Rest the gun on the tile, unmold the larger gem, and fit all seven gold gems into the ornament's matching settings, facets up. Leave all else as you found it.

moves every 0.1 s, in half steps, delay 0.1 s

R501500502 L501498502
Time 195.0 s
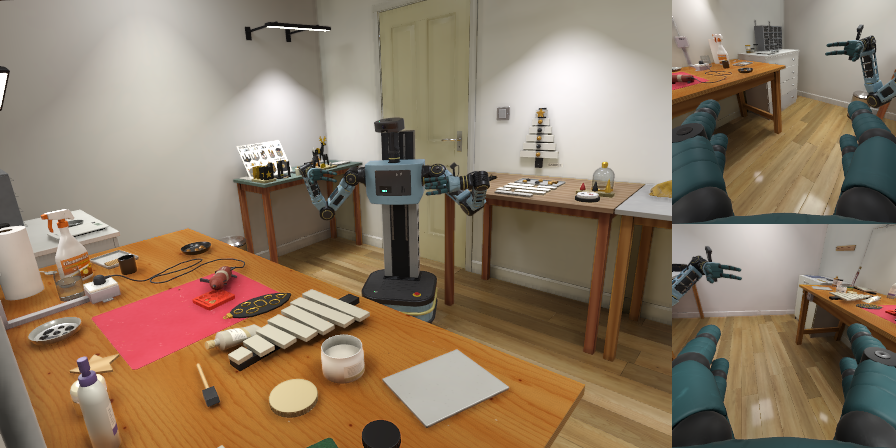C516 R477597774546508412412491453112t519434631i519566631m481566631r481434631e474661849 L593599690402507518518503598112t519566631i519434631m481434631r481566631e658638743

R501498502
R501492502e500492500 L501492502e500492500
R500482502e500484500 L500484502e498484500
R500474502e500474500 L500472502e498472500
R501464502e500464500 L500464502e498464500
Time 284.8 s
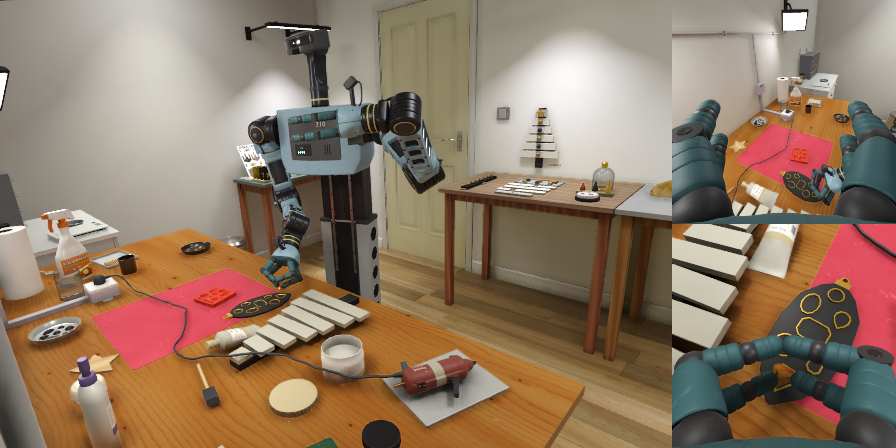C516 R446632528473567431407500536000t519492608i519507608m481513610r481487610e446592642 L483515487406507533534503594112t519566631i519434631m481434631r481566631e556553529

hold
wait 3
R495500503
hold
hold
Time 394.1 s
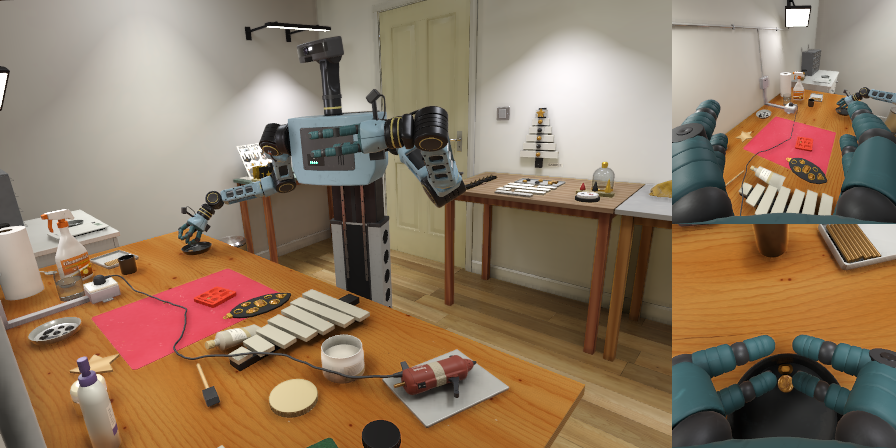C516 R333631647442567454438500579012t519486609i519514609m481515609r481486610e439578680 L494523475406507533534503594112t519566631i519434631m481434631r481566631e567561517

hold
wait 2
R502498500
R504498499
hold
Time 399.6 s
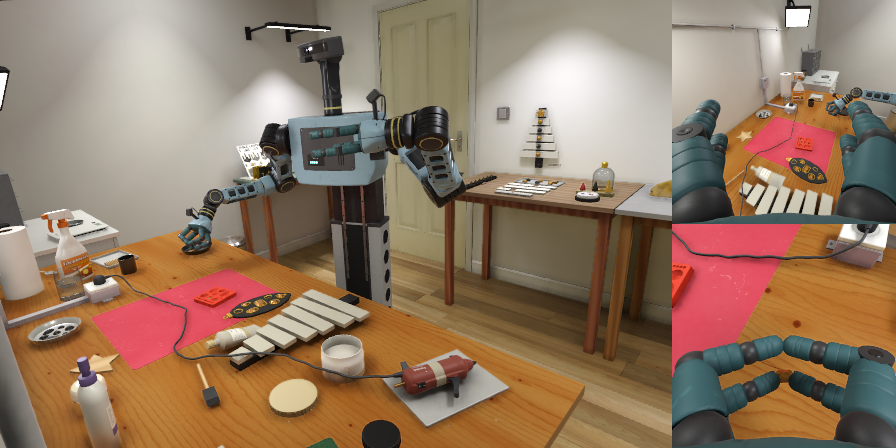C516 R357622601469567433409499541000t519492608i519507608m481512609r481489609e438578681 L494523475406507533534503594112t519566631i519434631m481434631r481566631e567561517

R588500397500462500500
R590498397500464500500
R594498400499464498500
R597498403499464498500
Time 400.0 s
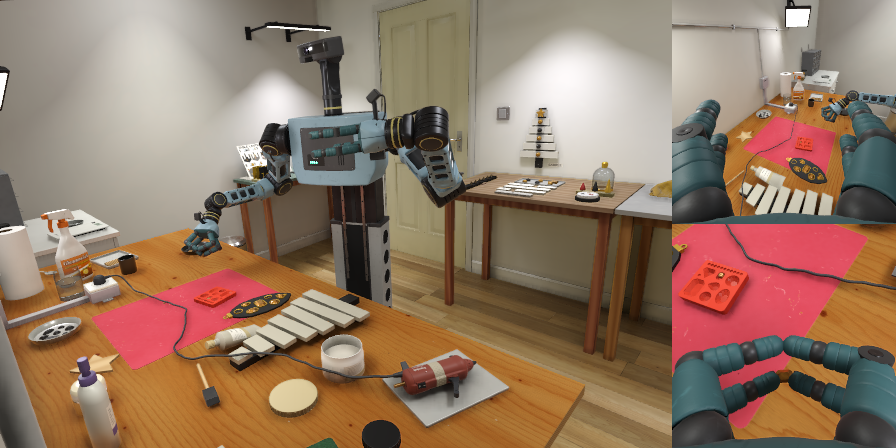C516 R374622581485567427402499519000t519492608i519507608m481512609r481489609e434581678 L494523475406507533534503594112t519566631i519434631m481434631r481566631e567561517

R598498405499464498500
R600498408498464500500
R601498410500462500500
R603500411500462500500
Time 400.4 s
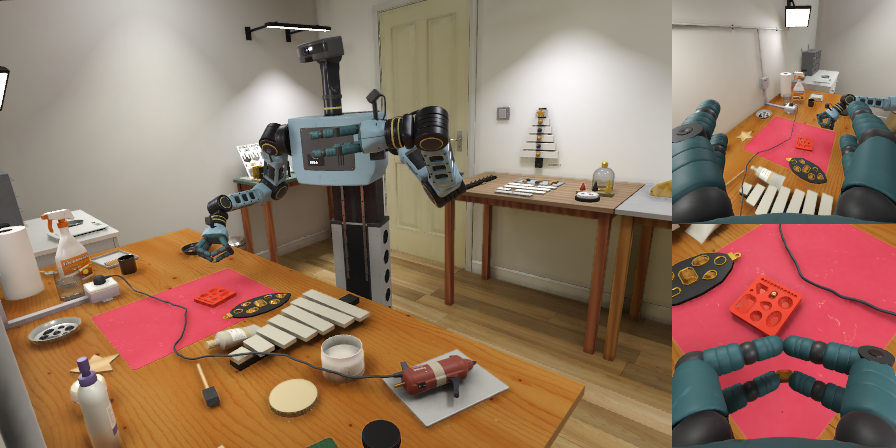C516 R390622565500567426400500500000t519492608i519507608m481512609r481489609e429584672 L494523475406507533534503594112t519566631i519434631m481434631r481566631e567561517

R605500413500462500500
R606500416498464500500
R608498418498464500500
R611498421498462500500
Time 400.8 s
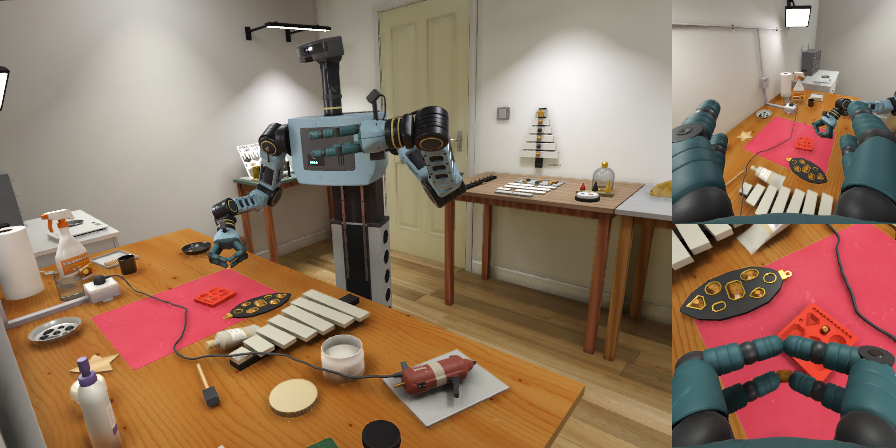C516 R407622551515567428402499479000t519492608i519507608m481512609r481489609e423589663 L494523475406507533534503594112t519566631i519434631m481434631r481566631e567561517

R612504423500462500500
R611514427500462498500
R601530437500464498500
R588544446500468500500
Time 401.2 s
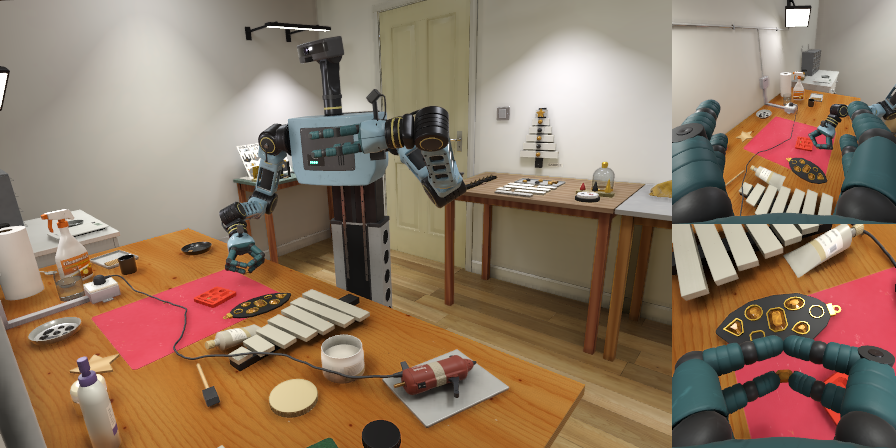C516 R424623539528567431408499462000t519492608i519507608m481512609r481489609e421594651 L494523475406507533534503594112t519566631i519434631m481434631r481566631e567561517

R568546460498474500500
R549540471498480500500
R529526485
R514514495500494500500
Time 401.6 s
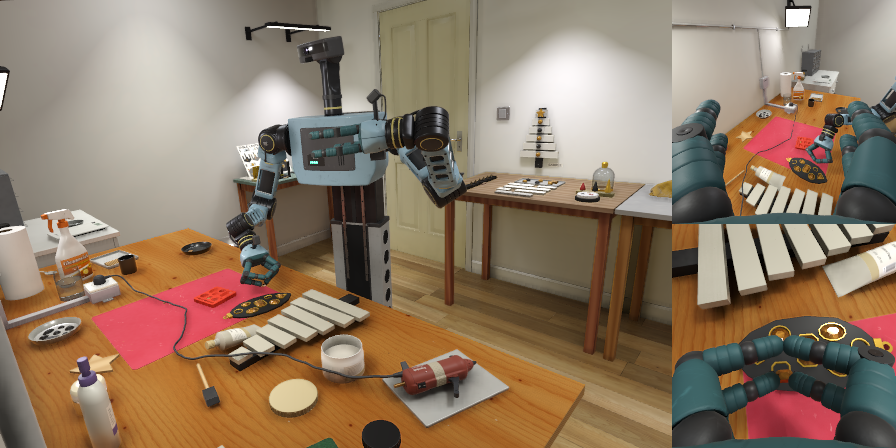C516 R439630530540567437416500445000t519492608i519507608m481512609r481489609e422597641 L494523475406507533534503594112t519566631i519434631m481434631r481566631e567561517

hold
hold
hold
R500512502
R500524500500498500500
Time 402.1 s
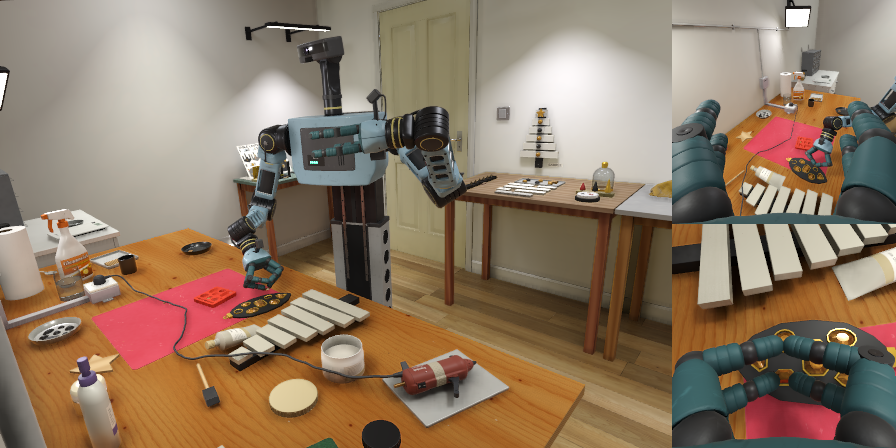C516 R441632529542567439418500443000t519492608i519507608m481512609r481489609e422597639 L494523475406507533534503594112t519566631i519434631m481434631r481566631e567561517

R500530500
R500528502
hold
hold
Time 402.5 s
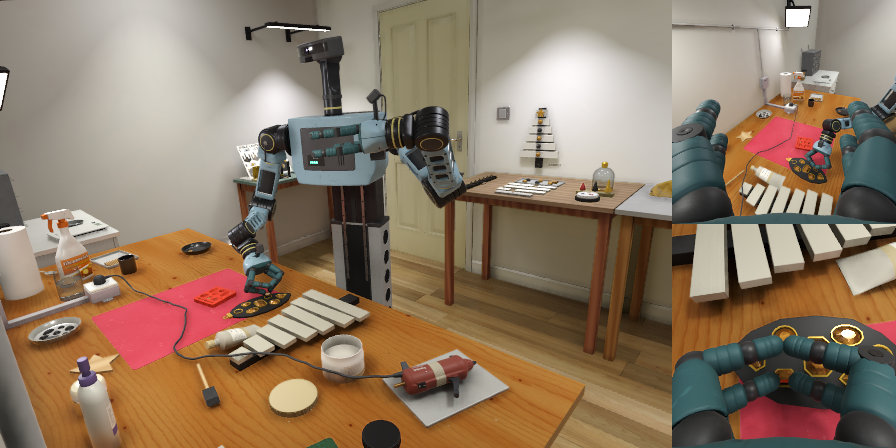C516 R441636529543567439418500442000t519492608i519507608m481512609r481489609e422597639 L494523475406507533534503594112t519566631i519434631m481434631r481566631e567561517

R500502502
hold
hold
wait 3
R499498504
